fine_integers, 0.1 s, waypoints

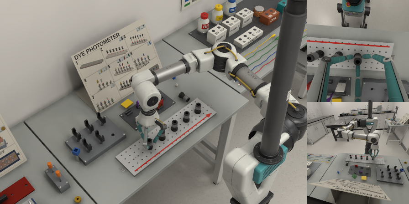R 479 82 55, 0 0 -100, 41 91 0, 34, tips 0 -23 199, 21 11 199, -20 11 200. Base. Camera -278 705 1406, 51 -43 -75, -65 -76 0
47917,8233,5480,-6644,-30689,-35,3365,0,-2301,19930,2075,1137,19915,-1999,1139,19977,0,0,0

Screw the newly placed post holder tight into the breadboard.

47955,8218,5476,-6997,-30599,-46,2034,0,-1620,19929,1424,803,19912,-1310,748,19934,0,1,0
